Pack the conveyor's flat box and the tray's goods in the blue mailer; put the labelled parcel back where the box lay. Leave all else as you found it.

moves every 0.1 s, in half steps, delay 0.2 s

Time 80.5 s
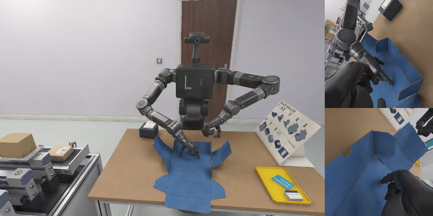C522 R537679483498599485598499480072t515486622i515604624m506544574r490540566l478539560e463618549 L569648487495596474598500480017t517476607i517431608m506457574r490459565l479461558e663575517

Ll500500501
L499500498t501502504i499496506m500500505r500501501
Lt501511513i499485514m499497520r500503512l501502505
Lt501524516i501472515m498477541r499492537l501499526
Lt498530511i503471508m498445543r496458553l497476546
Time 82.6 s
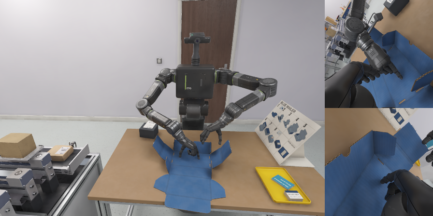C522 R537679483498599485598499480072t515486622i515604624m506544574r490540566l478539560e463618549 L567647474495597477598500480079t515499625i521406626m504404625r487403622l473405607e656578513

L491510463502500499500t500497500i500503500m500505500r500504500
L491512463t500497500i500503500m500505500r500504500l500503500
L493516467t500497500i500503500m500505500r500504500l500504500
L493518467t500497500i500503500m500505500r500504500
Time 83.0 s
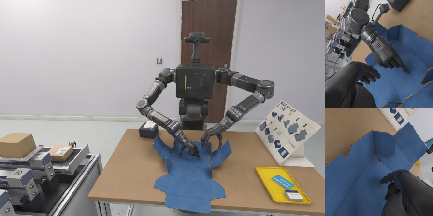C522 R537679483498599485598499480072t515486622i515604624m506544574r490540566l478539560e463618549 L565648464496598480598500480070t515495625i521410626m504412625r487409622l473414610e649581509

Rt502506501 L492520469t500497500i500503500m500505500r500504500l500503500
L492520469t500497500i500503500m500505500r500504500l500503500
L494520473t500496500i500503500m500505500r500504500l500503500
L496520474i500503500m500505500r500505500l500503500
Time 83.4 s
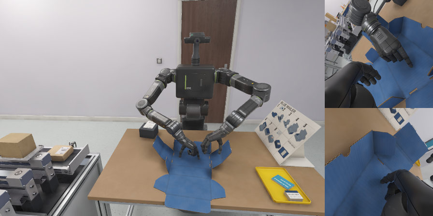C522 R537679483498599485598499480072t515486622i515604624m506544574r490540566l478539560e463618549 L563652457496598480598500480061t515492625i521414626m504418625r488414622l473419610e643585508

L495520477t500496500i500504500m500505500r500505500l500503500
L494520480t500496500i500504500m500505500r500505500l500503500
L495518482t500496500i500504500m500505500r500505500l500503500
L496518483t500496500i500505500m500505500r500505500l500503500
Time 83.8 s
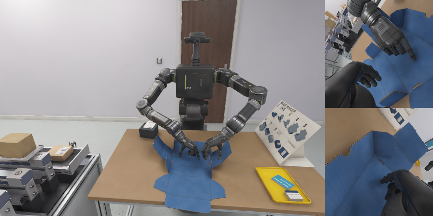C522 R537679483498599485598499481072t515486621i515604624m506544574r490540566l478539560e463618549 L562657452496598480598500480051t515487625i521418626m504425625r488420622l473423610e638589506

L498516485t500495500i500505500m500505500r500505500l500503500
L498518489t500495500i500506500m500505500r500506500l500504500e483506496
Rt502506502 L499516491t500495500i500506500m500505500r500506500
L497514492t500495500i500506500m500505500r500506500l500504500
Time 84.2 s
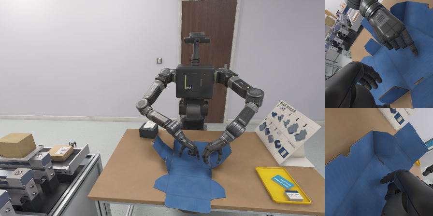C522 R537679483498599485598499481072t515486621i515604624m506544574r490540566l478539560e463618549 L562661449496598480598500480039t515482625i521424626m504431625r488426622l473426610e634592506

L496516493t500495500i500507500m500505500r500506500l500505500
L497516492t500494500i500507500m500505500r500506500l500505500
L498518494t500494500i500507500m500505500r500506500l500506500
L498518494t500494500i500507500m500505500r500506500l500506500
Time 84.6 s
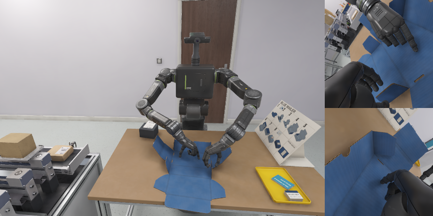C522 R537679483498599485598499481073t515486622i515603624m506544574r490540566l478539560e463618549 L561665447496598479598500480026t515476625i521433626m504438626r488434622l472432610e631594506

L499516491t500494500i500507500m500506500r500506500l500506500
Rt502506501 L497516492t499494500i500507500m500506500r500506499l500506500
L497516495t499494500i500507500m500506500r500506499l500506500
Ri501488503 Lt500494499i500507499r500506500l500506499
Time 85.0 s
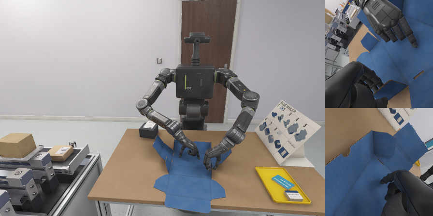C522 R537679483498599485598499481072t515486622i515603624m506544574r490540566l478539560e463618549 L561668445496598479598500480013t516469625i521440626m504443626r488441622l472439610e629596506

L501502497t500494499
Rt503506502 Li500504499m500502499r500505500l500505500
Lt501485495i500508497m500505497r500505500l500505500
Ri502488503 Lt503476489i499513494m500508495
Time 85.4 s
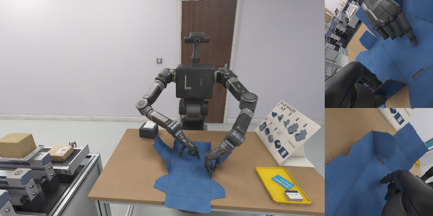C522 R537679483498599485598499481072t515486622i515603624m506544574r490540566l478539560e463618549 L561671445496598479598500480000t515464625i521448626m504448626r488449622l472447609e627598506

Lt503472487i499515493m501509495
Rt503507501 Li498516493
Rt503506501 L498498501t503474488m501510495
hold
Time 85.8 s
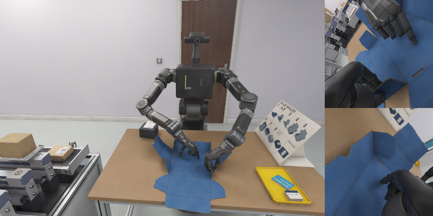C522 R537679483499599485598498481072t515486622i515602625m506544574r490540566l478539560e463618549 L561671445496598479598500480000t515461624i524449625m504449625r488453622l472451609e627598506

L503494508496500500500
L502490515491500501500
L506490520489500502500
L506492527488500503500
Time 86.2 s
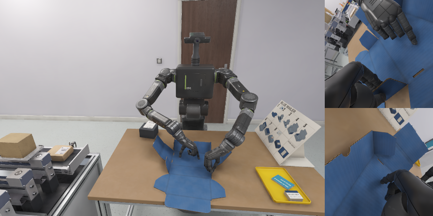C522 R537679483498599485598499481072t516486622i515603624m506544574r490540566l478539560e463618549 L561670445495597477598500480000t515461624i524449626m504449625r488453622l472451609e631597506

L507494533485500502500e550484508
L508496538483502504500e549482509
L507500541483502504500t505474488i496517492
L506504543483500504500
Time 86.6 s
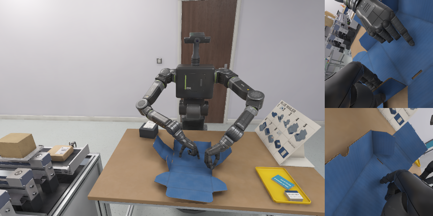C522 R537679484499599485598499481072t516486622i518603625m506544574r490540566l478539560e463618549 L562668449493594465598500481000t514461624i524449626m504449625r488453622l472451609e641593508

Ri498488502 L507506548483500504500
L508510550484502501500
Ri497488502 L508514550487502501500t509474488i500516492r502507496
Rt503505501 L507520548489502502500e525502513
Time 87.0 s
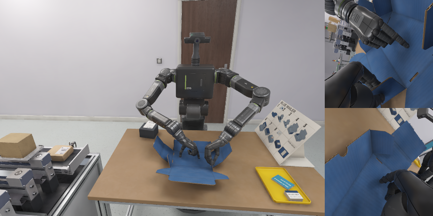C522 R538679484499599485598498482072t516486622i518603625m506544574r490540566l478539560e463618549 L563666455491587452598500481000t512461624i519449626m504449625r487451623l472451609e648590510

Ri496488503 L507526548489500502500
L508532547488500503500t507472488i497514494m501507497r501504498
Ri497488502 L510534541485500502500
L509536537485500502500
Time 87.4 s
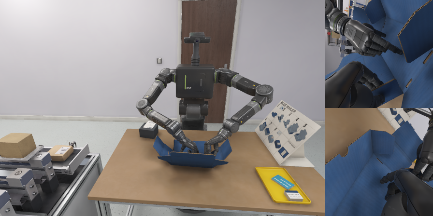C522 R538679484499599485598499482072t515487622i516603624m506544574r490540566l478539560e463618549 L564666462488580441598500480000t511463624i523451625m504451624r488452622l472451609e654590514

Ri499489502 L508534528488498500500
L506530517493498500500
L504524510496500500500
Ri500488503 L502520503
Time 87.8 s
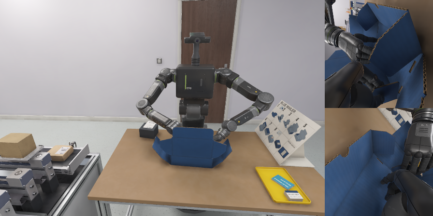C522 R538679484498599485598499482071t514487622i514603624m506544574r490540566l478539560e463618549 L566669469486571431598500480000t510463624i524450626m505451625r487452622l472451609e662605524

hold
hold
Ri500489502
Ri501489502
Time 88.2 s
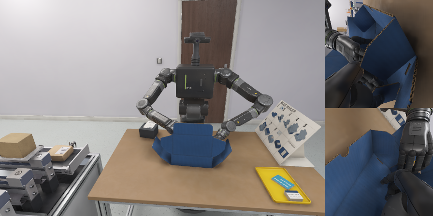C522 R538679484498599485598499482071t514487622i514602625m506544574r490540566l478539560e463618549 L566670470485568428598500480000t510463624i524450626m505451625r487452622l472451609e663609527

hold
R491508501
R491474501
R493442500
R496418500t498498501i500505500
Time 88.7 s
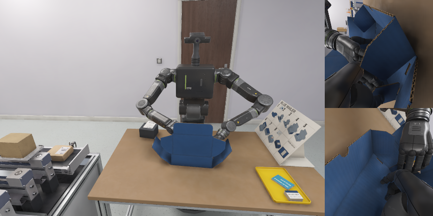C522 R537678484498599485598499481069t516489622i514601624m506544574r490540566l478539560e463618549 L566670470485568428598500480000t511463624i524450626m505451625r487452622l472451609e663609527

R493414512497500502500t497497501i500512498
R485412524491500501500i500511497
R471418544485498502500
R456428566477498505500
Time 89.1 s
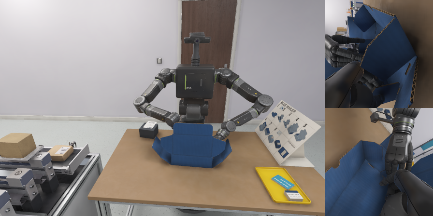C522 R536661486497599483598500481070t516488623i515602625m506544574r490540566l478539560e455610549 L566670470485568429598501480000t511463624i524450626m505451625r487452622l472451609e663609527

R449434580473496506500
R449440584470496505500
R461454565476498503500
R482478531
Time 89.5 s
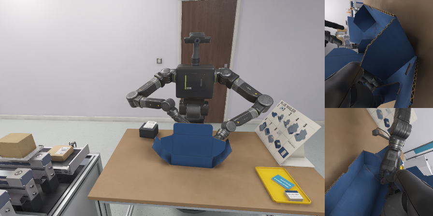C522 R527646498494595468598500483070t515488623i515603625m506544574r490540566l478539560e443605560 L566670470485568429598501480000t511463624i524450626m505451625r487452622l472451609e663609527

R498498504
hold
hold
hold
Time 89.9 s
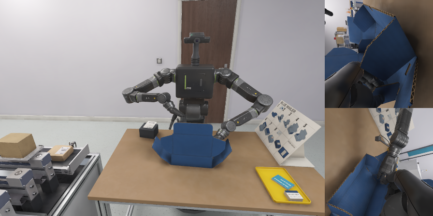C522 R522640507493590458599500483070t515488623i515603625m506544574r490540566l478539560e436602569 L566670470485568429598500480000t511463624i524450626m505451625r488452622l472451609e663609527

hold
Rm500500501
Ri502503499m499501513r500499505l501500501
Ri504503500m498515536r499503528l501498516
Ri505503500m498545546r497531552l499512539
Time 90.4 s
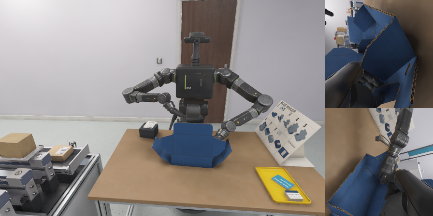C522 R522640507493591458599500483070t515488623i515603625m506543576r490540566l478539560e436602569 L566670470485568429598500480000t511463624i524450626m505451625r488452622l472451609e663609527

Rm499553533r498562546l493545545
Rm500540512r499559522l492565522 Li495515493m500507496
Rm500522501r500529504l495546502
Rm500511500r500512498l499522493
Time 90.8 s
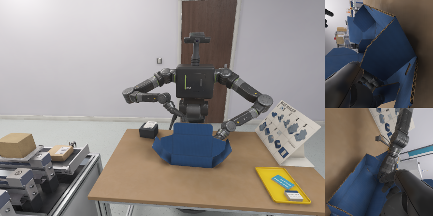C522 R522640506493591458599500483096t515488623i520604625m504596626r488594623l473581610e436602569 L566670470485568429598500480000t511463624i525450626m504451625r488452622l472451609e663609527

Rr500506499l500507497
Rl500504498
R498500497498500501500t500507501i501498500m500498499r500498499l501500500
R492506491489500502500t500512501i501492500m500492499r500491500l501495503
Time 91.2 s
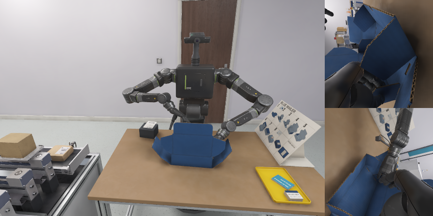C522 R522640506493591458599500483096t515488623i520604625m504606626r488607622l472604602e436602569 L566670470485568429598501480000t511463624i527451625m504451624r488452622l472451609e663609527

R486512485481498503500t500515501i500490500m500489500r500489500l500492504
R484516482476498503500t500512500i500492499m500487500r500488500l500490504 Li493515493
R484516479474500504500t499512500i500491499m500488500r500489500l500490504
R485516481474500504500t499507500i500488500m500488500r500488500l500491502
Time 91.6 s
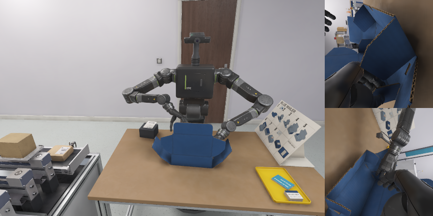C522 R520642504492586449599500484077t516502625i521593626m504596625r488596622l472597606e435602571 L566670470485568429598501480000t511463624i526451625m504451624r488452622l472451609e663609527

R485516481474500504500t500508500i500488500m500488500r500488500l500492501
R484518479476500503500i500494500m500495500r500495500
R484522479476500503500i500497500m500496500r500496500l500496500
R484528479476500503500t500501500i500498500m500499500l500497500
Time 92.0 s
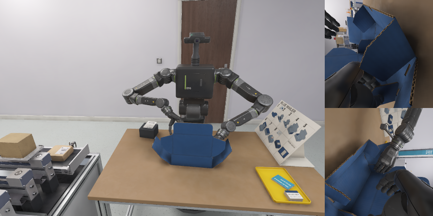C522 R516646499489573432599500484051t515514624i521579625m504580625r488580622l473583609e434607578 L565670470485569429598500480000t510462624i517449625m504450625r487452622l472451609e663609527

R485534481476500503500t500507499i500495500m500497500
R490540485481500503500t500501500i500499500m500499500
R494544490488500503500t500499500i500501500m500499500 Lt507473488i502517492r501503498
R496542493492500503500
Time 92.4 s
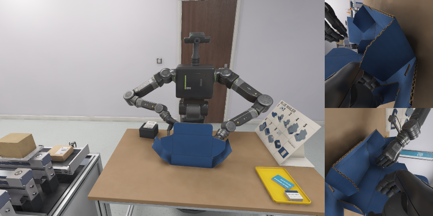C522 R513651495487561422599500484044t515518624i521576625m504578625r488579622l473581609e435611582 L565670471485569429598500479000t510462624i517449625m504450625r487452622l472451609e663609527

R497540495
R499542498
R499542498 Li499516492r500502499
R499540498
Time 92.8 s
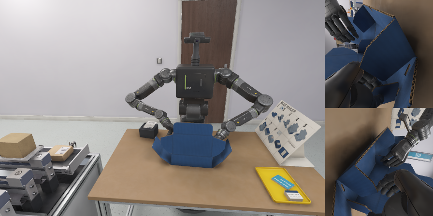C522 R513662494487557419599500484047t515516624i521577625m504578625r488578622l473581609e438618586 L566670470485569429598500480000t510462623i520449625m504450625r488451621l472451609e663609527

R501540497
R502540499 Li497515493
R499538498
R499524491
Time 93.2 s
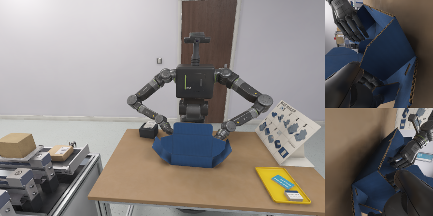C522 R513671494487557419599500484047t515516624i521577625m504578625r488578622l473581609e441623587 L566670470485569429598500480000t511462624i523449625m504450625r487451622l472451609e663609527

R496510483
R494500473
R492496465
R492498462 Lt505473488i496514493
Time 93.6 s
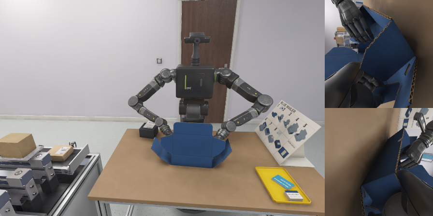C522 R512673491487557419599500484047t515516624i521577625m504578625r488578622l473581609e442623585 L566670470485568429598500480000t511462624i523449625m504450625r487451622l472451609e663609527

R492500462
R491504460 Lt506474489i498516493
R491508460 Li502518492
R494510468
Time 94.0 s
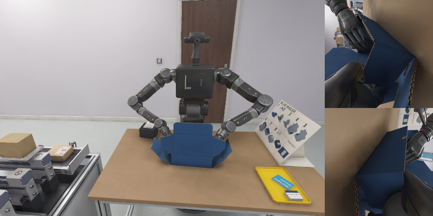C522 R511673483487558420599500484047t515516624i521577625m504578625r488578622l473581609e443621578 L566670471485569429598500480000t509461623i520448625m503450625r487451622l472451609e663609527

R494510475 Li497514494
R494510480 Li498516493
R495510484
R495508489 Li497515493
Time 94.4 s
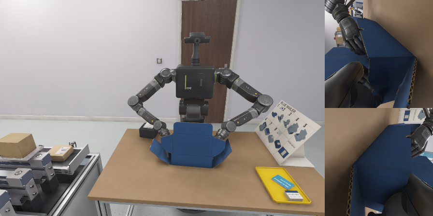C522 R511673478487558420599500484047t515516624i521577625m504578625r488578622l473581609e444620575 L566670471485569429598501480000t510462623i522449626m504450625r487451622l472451609e663609527

R496508493 Li496513494
hold
hold
Li497515493
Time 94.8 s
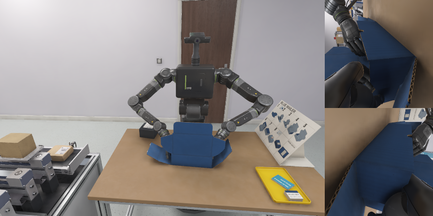C522 R510674477487558420599500484047t515516624i521577625m504578625r488578622l473581609e444620573 L566670471485569429598501480000t510462623i523449626m504450625r487451622l472451609e663609527

hold
Ri500496500m500496500r500495500l500496500
Ri500495500m500495500
Ri500495500m500495500r500495500l500496500
Ri500495500m500495500r500495500l500496500
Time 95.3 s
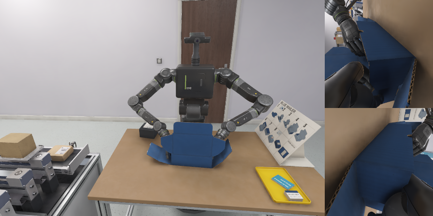C522 R510674477487558420599500484044t515516624i521574625m504575625r488575622l472577609e444619573 L566670471485569429598500480000t510462623i522449626m504450625r487451622l472451609e663609527

Ri500495500m500495500r500495500l500496500
Ri500495500m500495500r500495500l500496500
Ri500495500m500495500r500494500l500495500
Ri500495500m500495500r500494500l500495500
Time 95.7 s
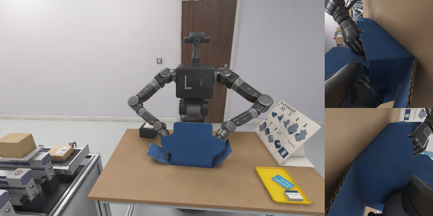C522 R510674477487558420599500484038t515516624i521569625m504569625r488569622l472573609e444619573 L566670471485569429598500480000t510462623i522449626m504450625r487451622l472451609e663609527

Ri500495500m500495500r500494500l500495500
Ri500495500m500495500r500494500l500495500
Ri500495500m500495500r500494500l500495500
Ri500495500m500495500r500494500l500494500
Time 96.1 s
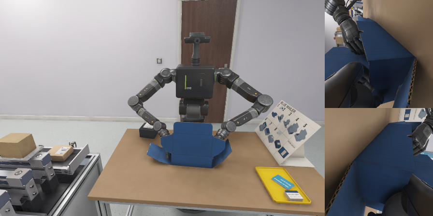C522 R510674477487558420599500484032t515516624i521562625m504563625r488562622l472567609e444619573 L566670471485569429598500480000t510462623i522449626m504450625r487451622l472451609e663609527

Ri500495500m500495500r500494500l500494500
Ri500495500m500495500r500494500l500494500
Ri500494500m500495500l501494500
Rt500505500i500496500m500497500l501494500
